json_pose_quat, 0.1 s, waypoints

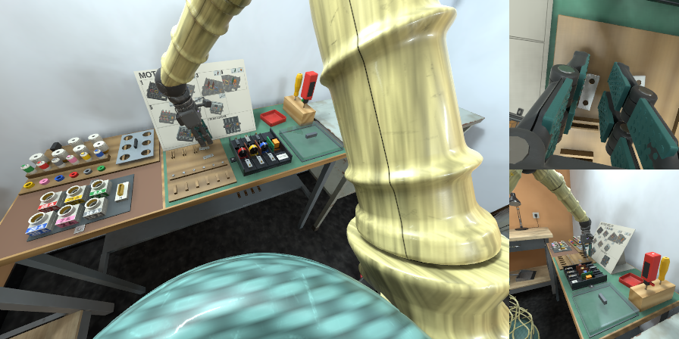R 712 56 55, 1 -23 -97, -100 -3 0, 22. Camera 128 -16 482, 66 -15 -74, -22 -98 0
{"arm": {"position": [0.712, 0.056, 0.055], "rotation": [0.082, 0.711, -0.693, 0.084], "gripper": 0.022}}

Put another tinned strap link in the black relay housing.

{"arm": {"position": [0.713, 0.056, 0.050], "rotation": [0.080, 0.712, -0.692, 0.087]}}
